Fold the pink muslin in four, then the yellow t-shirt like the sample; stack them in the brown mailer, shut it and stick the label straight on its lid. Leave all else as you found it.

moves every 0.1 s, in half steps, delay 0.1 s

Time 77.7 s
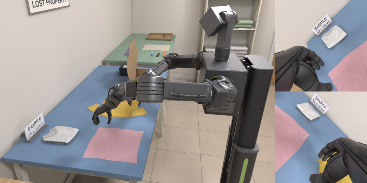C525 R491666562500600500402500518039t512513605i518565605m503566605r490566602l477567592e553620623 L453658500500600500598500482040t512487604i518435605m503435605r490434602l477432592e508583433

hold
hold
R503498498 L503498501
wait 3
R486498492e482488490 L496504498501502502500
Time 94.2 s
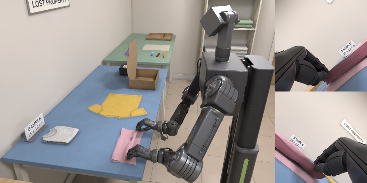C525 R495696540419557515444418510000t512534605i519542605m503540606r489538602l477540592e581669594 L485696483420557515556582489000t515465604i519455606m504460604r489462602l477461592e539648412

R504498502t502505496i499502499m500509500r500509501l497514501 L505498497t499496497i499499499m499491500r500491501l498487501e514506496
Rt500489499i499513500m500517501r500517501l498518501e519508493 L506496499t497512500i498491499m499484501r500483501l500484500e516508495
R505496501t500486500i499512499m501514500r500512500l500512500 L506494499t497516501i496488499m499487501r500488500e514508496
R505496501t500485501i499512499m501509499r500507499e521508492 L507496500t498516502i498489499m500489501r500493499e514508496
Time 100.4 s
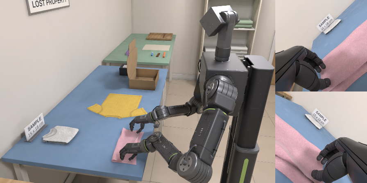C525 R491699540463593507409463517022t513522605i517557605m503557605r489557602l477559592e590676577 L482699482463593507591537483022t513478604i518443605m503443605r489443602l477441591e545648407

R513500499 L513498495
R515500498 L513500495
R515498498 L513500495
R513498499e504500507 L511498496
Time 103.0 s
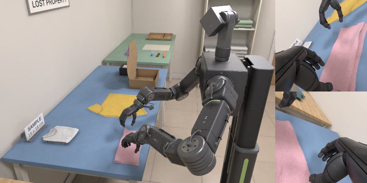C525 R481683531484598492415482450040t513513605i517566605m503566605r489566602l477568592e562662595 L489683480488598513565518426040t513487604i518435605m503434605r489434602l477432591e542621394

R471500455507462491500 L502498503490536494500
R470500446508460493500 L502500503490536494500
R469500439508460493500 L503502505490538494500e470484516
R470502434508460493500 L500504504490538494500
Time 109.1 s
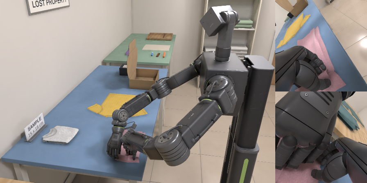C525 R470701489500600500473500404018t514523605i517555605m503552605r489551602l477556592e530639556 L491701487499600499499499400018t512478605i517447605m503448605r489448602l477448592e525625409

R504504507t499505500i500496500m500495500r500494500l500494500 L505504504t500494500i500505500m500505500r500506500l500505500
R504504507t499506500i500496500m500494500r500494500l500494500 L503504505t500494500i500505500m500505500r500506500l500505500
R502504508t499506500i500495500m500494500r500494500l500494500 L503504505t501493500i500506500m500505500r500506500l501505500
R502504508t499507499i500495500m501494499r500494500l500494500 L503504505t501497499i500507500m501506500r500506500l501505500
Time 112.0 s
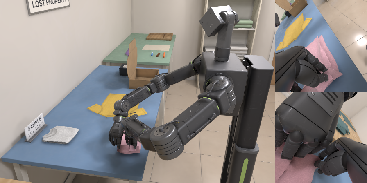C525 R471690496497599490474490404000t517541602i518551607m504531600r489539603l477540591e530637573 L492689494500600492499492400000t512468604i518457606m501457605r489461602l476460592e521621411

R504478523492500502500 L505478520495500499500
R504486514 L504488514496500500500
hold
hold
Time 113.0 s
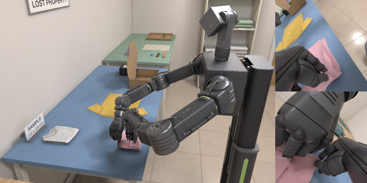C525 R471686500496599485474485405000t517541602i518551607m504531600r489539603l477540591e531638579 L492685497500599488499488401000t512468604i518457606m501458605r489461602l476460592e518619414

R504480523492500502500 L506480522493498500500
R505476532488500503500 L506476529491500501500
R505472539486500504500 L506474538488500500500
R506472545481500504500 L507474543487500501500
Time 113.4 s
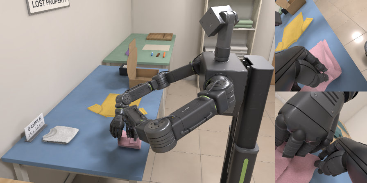C525 R471683503495598481474481405000t517541602i518552607m504531600r489539603l477540591e533638583 L492682500500599485499485401000t512468604i518457606m501458605r489461602l476460592e516618417

R505478548481500504500 L509478546485500502500e466484553
R506484550481500504500e527512542 L509484546485500502500e466484557
R506492550482500506500 L510492548484500500500
R507498551482500506500 L510500548484500500500
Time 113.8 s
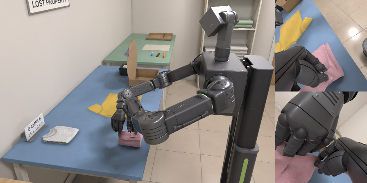C525 R472679511492595471475470408000t517541602i518552607m504531600r489539603l477540591e537640591 L493678507500597476499476403000t512468604i518457606m501457605r489461602l476460592e511616425

R507506551481500504500 L511506549484500500500
R507508551480500505500 L509508550484500500500m503511494
R506512550480500505500 L509510550484498500500
R508514549482500506500m500499500 L510514548482498501500
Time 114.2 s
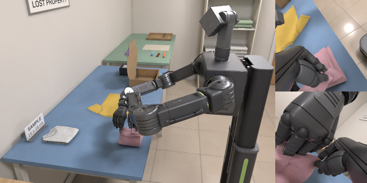C525 R473679519490591461476459412000t517541602i518552607m504531600r489539603l477540591e543644597 L494679516500594467499467406000t512468604i518457606m502457605r489461602l476460592e506615437

R508516549482502506500 L511516547482500501500
R507518547482502506500 L510518545484500500500
R507524547484500505500 L509524546484500500500
R506528545484500505500 L509528543484500500500
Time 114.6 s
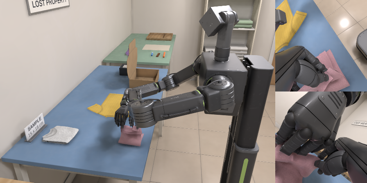C525 R474682527486586451477449417000t517541602i518552607m504530600r489539603l477540591e550649600 L495681524500590457500457410000t513469604i518457606m504457606r489461602l476460592e504616450

R506530541486500504500 L507530540487500501500
R505530536488500503500 L509530534488500500500
R503524528490500503500 L506526526491500501500
R502520520492500502500 L507520519493500500500
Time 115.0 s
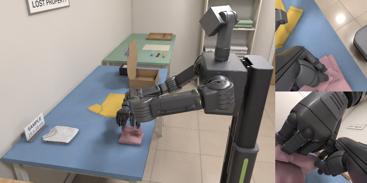C525 R475686535485581443479441422000t517541602i518552607m504530600r489539603l477540591e554653600 L496686531500586449500449414000t513469604i518457606m504457606r489461602l476460592e504618462

R502510511 L506512510496500500500
hold
hold
R500500500500502500500
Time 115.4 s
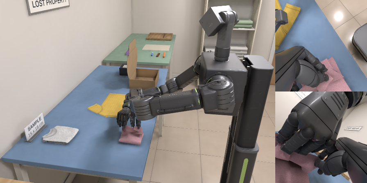C525 R476689537484579441479438424000t517541602i518552607m504530600r489539603l477540591e555655599 L497689534500584446500446416000t513469604i518457606m504457606r489461602l476460592e505620467

hold
hold
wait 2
R499492491502500499500 L501494490503500501500
R498484485504500500500e489488504 L501488483504500500500e495488480
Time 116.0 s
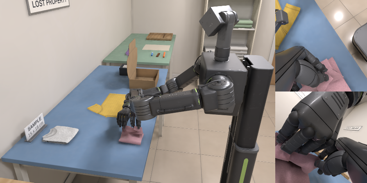C525 R476689537484579441479438424000t517541602i518552607m504530600r489539603l477540591e555655599 L497689534500584446500446416000t513469604i518457606m504457606r489461603l476460592e505620467

R496476474508500498500 L501480474507500500500
R497472467511500498500 L501476467512500500500
R495468456514502496500 L499472459514500501500
R495466449517502497500 L498472450516500500500
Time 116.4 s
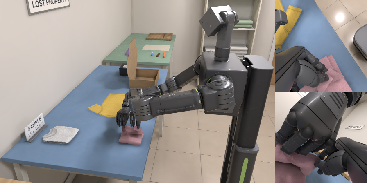C525 R475686534485581444478442422000t517541602i518552607m504530600r489539603l477540591e553653600 L496686531499586449500449414000t513469604i518457606m504457606r489461603l476460592e504617462

R494470443519502496500 L497474444518500499500
R492476440519500496500 L496480442520500498500
R490482436520500495500 L495486440520500498500
R492484435522500494500 L495488438521500499500
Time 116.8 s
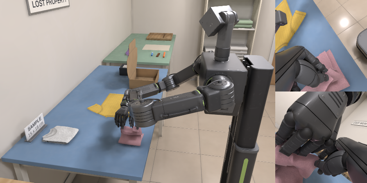C525 R474682525487587453476451416000t517541602i518552607m504530600r489539603l477540591e548648599 L495682522499591459499459409000t513468604i518457606m504457606r489461602l476460592e504616447

R492488435523500496500e448462468 L495490438521500499500
R493490437523500496500 L495494438521500499500
R491496438523500496500 L495500440518500499500
R492502440523502496500 L496506442518498499500
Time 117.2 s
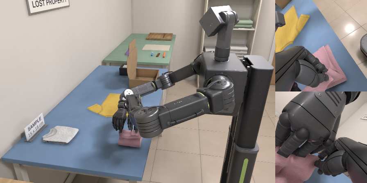C525 R472680514490593465475463410000t517541602i518552607m504530600r489539603l477540591e540643594 L494680512499596471499471404000t513468604i518457606m504457606r489461602l476460592e508616432

R492512440522502494500 L496514442518498499500
R493520441522500494500 L497524444518500499500e535508442
R493528441523500496500 L495532445516500500500
R492532444523500496500 L496536446517500501500
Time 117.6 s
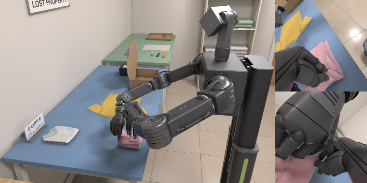C525 R471683504494597477474477406000t517541602i518552607m504530600r489539603l477540591e533638584 L492682502500598482499482402000t513468604i518457606m504457606r489461602l476460592e514618419

R493534446523502496500 L496540446516500500500
R492536447520502495500 L496540446516500500500
R493540449519500496500e484482410 L494542447516500500500
R493540453517500497500e486480410 L495544452514500501500
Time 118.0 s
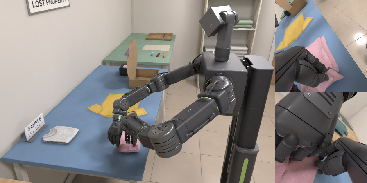C525 R469689494498600491473491404000t517541602i518552607m504530600r489539603l477540591e529636571 L491689493500600492499492400000t513468604i518457606m504457606r489461602l476460592e521620411

R494538466513500499500e495486424 L496544465512500500500
R498536480509502499500e502498441 L499542479t505464479
R500530493 L501536490
R502526499 L503528498
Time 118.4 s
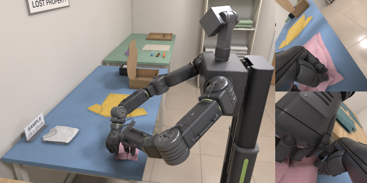C525 R468697487500600499473499404000t517541602i518552607m504530600r489539603l477540591e527634557 L489697486500600500499500400000t513468604i518457606m504457606r489461602l476460592e526624407

R503516501 L504518500500500500500
hold
hold
hold
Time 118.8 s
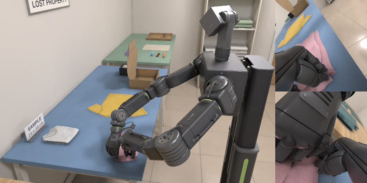C525 R468700487500600500473500404000t517541602i518552607m504530600r489539603l477540591e528635554 L489700486500600500499500400000t513468604i518457606m504457606r489461602l476460592e526625408

R500500500 L504504500t505465480m500511494r501500500
Rt499516491i498482493m499508503r499506501l498506501 L503504498t503476488i498512494m499503496r500494501l498494501
R501500497t497491501i499501499m499524506r499516501l497515502 L502504496t501500499i500493501m500489500r499482502l498483502
R501500497t496474502i500512498m499534505r500523500l500524501 L501502495t501518501i501482500m501481501r499476501l500475500
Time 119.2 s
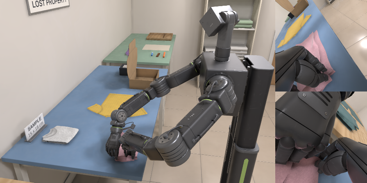C525 R468700487500600500473500404000t516541602i517552607m504535602r489542603l476543592e528635553 L489700485500600500499500400000t511467604i516455606m502455605r489458603l475457592e526625408

R501500497t497471502i501514498m500525502r501520499 L501502495t502522501i502482499m501480500r500482499
R503498498t498477501i501513498m500515499r501511499 Li501481497m501485499r502493498
R503498498t500491500i500505499m500505499r501506499l501506499 L501500497t500507499i501486497m501490499r501495499l502495499
R503498498500498500500t500499500i500501500l501503499 L501500497t500501500i500492499m501494500
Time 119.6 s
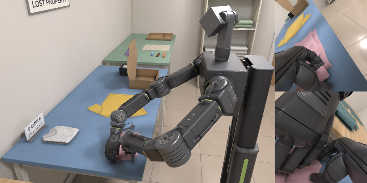C525 R468701486500600500473500404040t512512604i518566605m503565605r489564602l476565593e528635552 L489701484500600500499500400040t513487605i518434604m504434605r490438602l476435592e526625407

R502498496 L500498496i500501501
R502498496m500499500 L501498495i499505501
R502498496 Li500505501m500500501
L502500496m499501501
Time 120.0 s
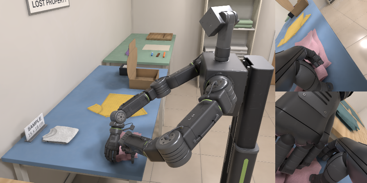C525 R467701485500600500474500404040t513513604i518566605m503566605r490566602l477567592e528635550 L489701483500600500499500400043t513487605i518433605m504430605r489434602l477433592e527625407

R502498496 L501500497m499502501
L501500495m499503500
R502500496 L501502495499498498500
L501502495m500503500
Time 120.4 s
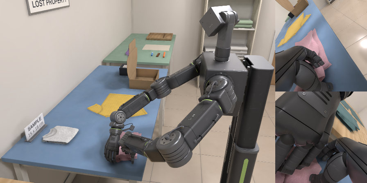C525 R467701484500600500474500404040t513513604i518566605m503565605r490566602l477567592e529634548 L489701482500600500499500400041t513487605i518435605m503432605r489434602l477433592e527625407

R503498498 Lm500503500
L502500499500500500500
hold
hold
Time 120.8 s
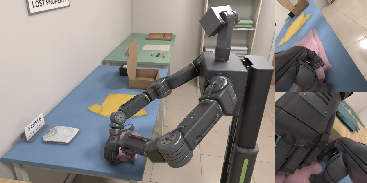C525 R467701484500600500474500404040t513513604i518566605m503565605r490566602l477567592e529634547 L489701482501600500500500400040t513487605i518435605m503435605r489434602l477433592e527625406

hold
R502482503t500505500i500495500m500495500r500495500l500496500 L503486501t500495499i500505500m500505500r500505500l500505500
R500468504 L503470501498500501500
R498452508498504501500t500505500i500496500m500495500r500495500l500496500 L501452502498498501500t500495500i500505500m500505500r500505500l500505500
R500444516498508501500t500504500i500496500m500497500r500496500l500496500 L501444502501494502500t500496500i500504500m500503500r500504500l500504500
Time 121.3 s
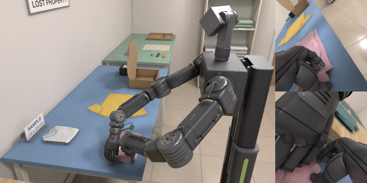C525 R467699483500600500474500404033t513516604i518562605m503561605r490563602l477564592e528634549 L489699482500600500500500400033t513484604i518439605m503439605r489438602l477436592e528624406

R507438540497516502500t500504499i500498500m500499500r500494500l500494500 L503438501503486501500m500502500
R514436566495524503500t501514497i500493499m500496499r500498500l500498500e487474624 L503436498505476501500t500494499i499503500m500502500r500506500l500506500
R521440594494532501500t500501500i500500501m500499500 L502440496505468501500t499500500i499500500m500501500r500501500l499500500
R528446609492536502500t500507498i500496499m500497499 L502446496507464500500t500496500i500503500m500501500r500499500l500499500
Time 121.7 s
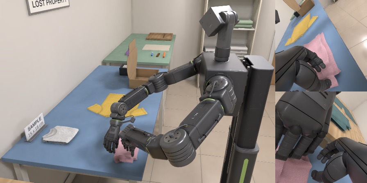C525 R467688489498600499465498406022t513523603i518558605m503558605r490557602l477559592e526630564 L489689481500600501507501400024t513479604i518443605m503442605r489443602l477441592e530620402

R528456606494538501500t499494502i500502501m500501501 L502458496507464500500t500501500i500499500m500500501
R525466592496540500500i500501500 L502466499505464501500t500501500e516482484
R523474577497540499500 L502474499503464501500i500498500e510484489
R523480570497540499500t500498500 L500478500503464501500m500500499
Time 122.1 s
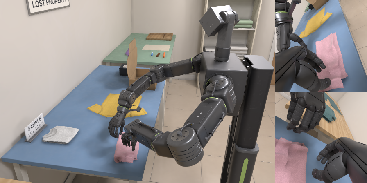C525 R471680507496600496445494417022t512523604i518557605m503557605r490558602l477560592e529626588 L489681481498600505529505404023t513478604i517443605m503442606r489442602l477440592e534616397

R524482567498540501500 L498482501503464501500
R526484564498542501500 L499484503501464502500
R525486557498542501500 L499486503501464502500
R524488553498542501500 L498486504501464502500
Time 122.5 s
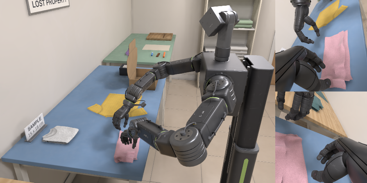C525 R475677519494600496426493433024t512521604i518558605m503558605r490558602l477560592e534626600 L488677481497600505549506413024t513479604i517442605m503442605r489442602l477440592e536614396

R523490547498540501500 L495488503503464501500
R523492542498540501500 L495490503503464501500
R520494537500542500500e516508516 L495494503500462500500
R519496533502542499500 L493496504500462500500
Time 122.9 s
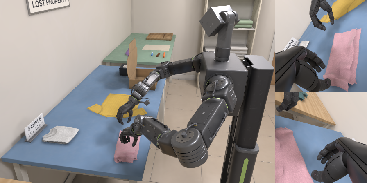C525 R479675527492600496412491454024t512521604i518558605m503558605r490558602l477560592e540629606 L487676481495600506567507426024t513479604i517442605m503442605r489442602l477440592e537616396

R517500529501542497500 L491500505499460498500
R518502526501540495500 L488502507498460497500
R516504523501540495500 L486504508497460495500
R515506521503540493500e492500491 L484506512497460495500
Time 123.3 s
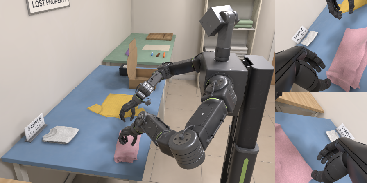C525 R482675533493600498403493478024t512521604i518558605m503558605r490558602l477560592e542631607 L485676481495600504583506444024t513479604i517442605m503442605r489442602l477440592e535619398

R515510517500538493500e485488490 L484508512497462495500
R514510515500536493500e480478491 L484510512497464495500e466518537
R512510512501532495500e478472490 L484510512497468495500
R510508508501528495500e474462488 L486508511498472497500
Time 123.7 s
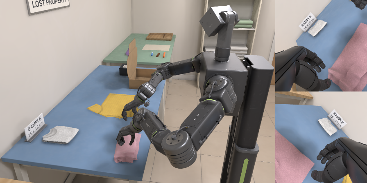C525 R484677536497600499400497502024t512521604i518558605m503558605r490558602l477560592e540630606 L482677483498600502594502465024t513479604i517442605m503442605r489442602l477440592e530623403

R508508505502522496500e472454489 L489508509496478498500
R507506503501516497500e476458487 L492506507497484499500
hold
L501500502500496500500
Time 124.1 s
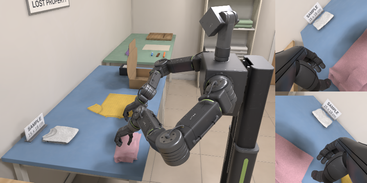C525 R485678537499600500401499516024t512521604i518558605m503558605r490558602l477560592e536623604 L480679485500600500598500480024t513479604i517442605m503442605r489442602l477440592e526625408

hold
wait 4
R500500500
hold
hold
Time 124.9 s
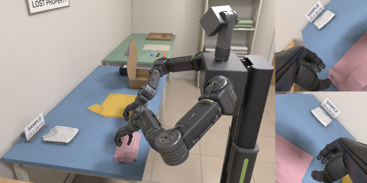C525 R485679537500600500402500518024t512521604i518558605m503558605r490558602l477560592e535622604 L479679485501600500598499481024t513479604i517442605m503442605r489442602l477440592e525625408

R503498501500502500500
hold
hold
R491510501500498500500e491488493 L495508503500498500500
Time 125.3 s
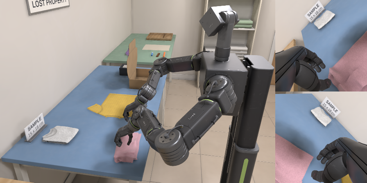C525 R485679537500600500402500519024t512521604i518558605m503558605r490558602l477560592e535622603 L479679485501600500598499481024t513479604i517442605m503442605r489442602l477440592e525625408

R480522498500496500500e486480488 L485520506500496500500
R467534499500496500500e483480482 L477534509500496500500
R462544499500496500500e485494479 L476544510500494500500
R462550499500494500500 L476550510499494503500
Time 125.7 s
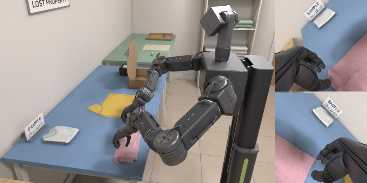C525 R481683537500600500401500516024t512521604i518558605m503558605r490558602l477560592e533619602 L476683486501600500599499483024t513479604i517442605m503442605r489442602l477440592e524627410

R467554499500494500500 L478552511499494503500
R474556499498494501500 L484556507499494503500
R479560501498496501500 L487558505501494502500
R486554499499496503500 L491552505
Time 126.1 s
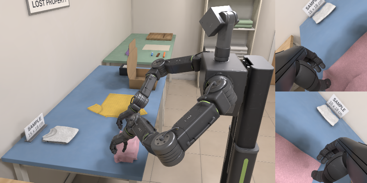C525 R475693537501600500401501513024t512521604i518558605m503558606r490558602l477560592e532622598 L472693487500600500599500487024t513479604i517442605m503442605r489442602l477440592e523631415

R491546501 L495544503
R497528499 L499528503500498500500
R500512500500498500500
L500502500
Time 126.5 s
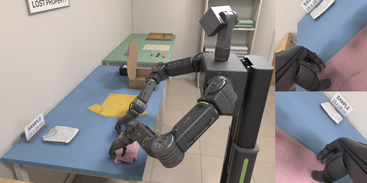C525 R473700536500600500401500512024t512521604i518558605m503558606r490558602l477560592e532627595 L471700488500600500599500489024t513479604i517442605m503442605r489442602l477440592e524636417

hold
R503498501
hold
R503502501 L503500501
R503504501 L503502501
R503506501
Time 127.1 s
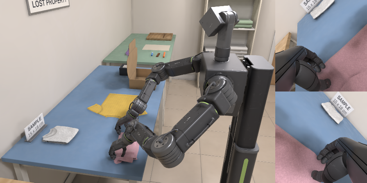C525 R473701537500600500401500511024t512521604i518558605m503558605r490558602l477560592e532627595 L471701488500600500599500489024t513479604i517442605m503442605r489442602l477440592e523636418

R503506501 L503502501
hold
L501502502
L501502502
hold
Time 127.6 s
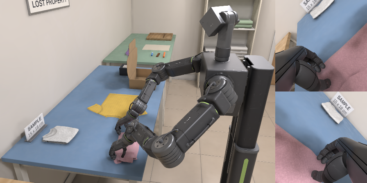C525 R473701536500600500401500511024t512521604i518558605m503558605r490558602l477560592e532628595 L471701488500600500599500489024t513479604i517442605m503442605r489442602l477440592e524636418

hold
Rm500501500 Lt500500501
Rt500505500i500496500m500495500r500495500l500495500 L503502501t500496500i500504500m500504500r500506500l500505500
R504504500 L504502500
R507504500i500495500r500495500l500495500 L504504500t500495500i500504500m500504500r500506500l500505500
Rt501504500i500495500m500495500r500495500l500494500 L506504499i500504500m500504500r500506500l500505500
R507504500t501504500i500495500r500495500l500494500 L506504499t500496500i500504500m500504500r500506500l500505500
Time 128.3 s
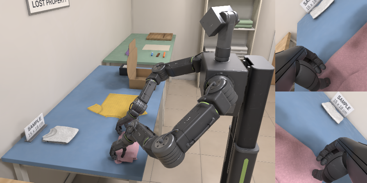C525 R474701536500600500401500511017t512524604i518554605m503553605r490553602l477555592e532628595 L471701488500600500599500489018t513476604i517445605m503446605r489447602l477445592e524636418

Rt501504500i500495500m500496500r500495500l500494500 L506504499t500496500i500505500m500504500r500506500l500505500
R507506500t500505500i500494500m500495500r500495500l500494500 L506504499t500496500i500505500m500504500r500506500l500505500
R507506500t500505500i500493500r500495500l500494500 L508504498t500495500i500505500m500504500r500506500l500505500
R507506500t500505500i500493499m500495500r500495500l500494500 Lt500495500i500505500m500504500r500506499l500505500
